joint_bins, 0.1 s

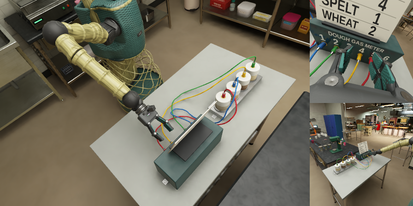R joints 159 48 -12 98 7 10 130, 831 -705 113, 86 -18 -48, -21 -98 0, 57. Torso joints 480. Camera 1142 -1057 968, -42 45 -79, 85 51 -15

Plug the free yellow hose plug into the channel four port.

135 114 117 133 137 120 131 129 128
